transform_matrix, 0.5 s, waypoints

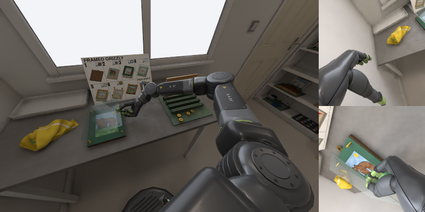R 545 -121 95, 25 97 -1, 0 -1 -100, 0, tips 15 38 124, 21 51 125, 7 50 124, -10 43 56, -22 41 51. L 298 407 348, 0 0 -100, -100 0 0, 96, tips 15 12 123, 21 -106 124, 4 -106 125, -13 -107 122, -28 -104 102. Base. Head -36 41. Camera 109 -49 540, 55 -45 -71, -59 -81 6
right matrix: 0.968 -0.002 0.250 0.545 -0.250 -0.013 0.968 -0.121 0.001 -1.000 -0.013 0.095; gripper: 0.000; thumb: 0.015 0.038 0.124; index: 0.021 0.051 0.125; middle: 0.007 0.050 0.124; ring: -0.010 0.043 0.056; little: -0.022 0.041 0.051
left matrix: 0.000 -1.000 0.000 0.298 -1.000 0.000 -0.001 0.407 0.001 0.000 -1.000 0.348; gripper: 0.096; thumb: 0.015 0.012 0.123; index: 0.021 -0.106 0.124; middle: 0.004 -0.106 0.125; ring: -0.013 -0.107 0.122; little: -0.028 -0.104 0.102
base: 0.000 0.000 0.000
head: -0.630 0.707

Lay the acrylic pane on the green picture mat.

right matrix: 0.967 0.036 0.251 0.546 -0.250 -0.022 0.968 -0.119 0.040 -0.999 -0.012 0.084; thumb: 0.019 0.073 0.105; index: 0.020 0.035 0.117; middle: 0.004 0.036 0.115; ring: -0.011 0.042 0.056; little: -0.021 0.041 0.052
